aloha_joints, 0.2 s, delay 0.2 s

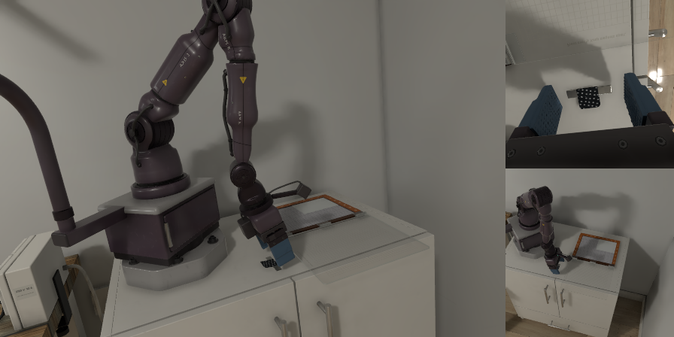R joints -2 44 -1 145 -32 -23 -13, 242 38 37, 18 19 -96, 71 -70 0, 76. Camera 511 -525 358, -45 86 -22, 89 43 -14
[-0.040, 0.762, -0.024, 2.529, -0.552, -0.395, -0.235, 0.81]

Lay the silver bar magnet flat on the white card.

[-0.076, 0.788, -0.036, 2.524, -0.510, -0.420, -0.239, 0.81]
